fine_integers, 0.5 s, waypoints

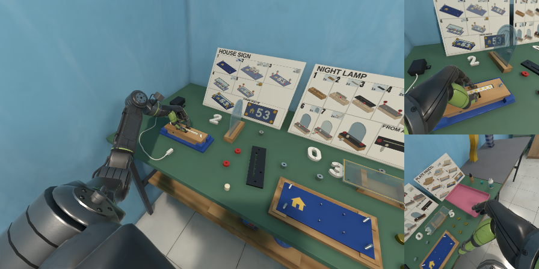R 322 -363 1107, 56 52 -65, 47 -84 -27, 96, tips 15 -12 123, 21 106 124, 4 106 125, -13 107 122, -28 104 102. L 497 475 831, 11 -58 -81, -99 -14 -3, 5, tips 16 -33 123, 16 -61 124, 7 -45 63, -10 -43 57, -21 -42 52. Base. Head 39 41. Camera 85 53 1305, 59 47 -66, 63 -78 0
32178,-36337,110696,-24640,-4771,-9785,9600,1493,-1203,12306,2112,10565,12424,394,10633,12532,-1255,10668,12163,-2816,10436,10223,49651,47536,83069,20107,-17611,6861,511,1628,-3273,12304,1598,-6075,12375,661,-4492,6296,-989,-4284,5689,-2149,-4161,5161,0,0,0,6776,7211

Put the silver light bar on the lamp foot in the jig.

32232,-36304,110692,-24650,-4774,-9775,9600,1492,-1200,12307,2113,10562,12425,393,10631,12533,-1256,10666,12164,-2816,10434,10224,49387,49270,86069,20071,-17539,6832,0,1676,-4337,12077,1750,-5231,12161,672,-4339,6770,-976,-4024,6024,-2141,-3976,5587,-4,19,1,6770,7212
